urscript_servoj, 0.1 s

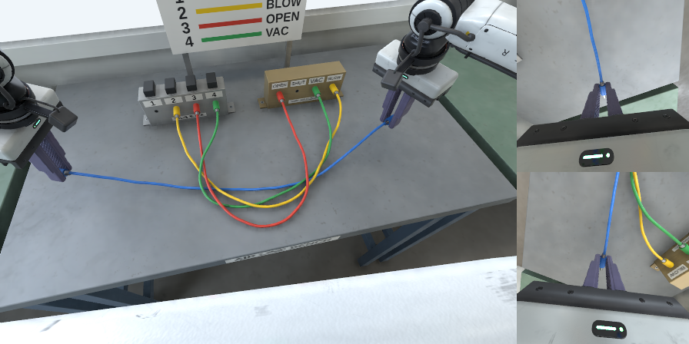R joints 72 54 -72 94 -114 96 -81, 517 -361 79, 12 -21 -97, 88 48 0, 14. L joints 97 58 -107 105 -101 87 -53, 459 355 78, 5 24 -97, -98 20 0, 14. Torso joints 395. Base. Head -7 57. Camera 139 -8 500, 54 -6 -84, -12 -99 0
servoj([1.2536, 0.9341, -1.2571, 1.6480, -1.9949, 1.6817, -1.4121]) # right
rq_move(226) # right
servoj([1.6971, 1.0097, -1.8623, 1.8406, -1.7601, 1.5240, -0.9268]) # left
rq_move(226) # left
set_torso([0.395])
set_base([0.000, 0.000, 0.0000])
set_head([-0.1196, 0.9997])

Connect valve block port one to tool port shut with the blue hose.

servoj([1.2882, 0.8975, -1.2579, 1.6284, -1.9872, 1.6856, -1.5234]) # right
rq_move(255) # right
servoj([1.7260, 0.9744, -1.8573, 1.8233, -1.7469, 1.5194, -1.0483]) # left
rq_move(254) # left
set_base([0.000, 0.000, -0.0001])
set_head([-0.1194, 0.9977])
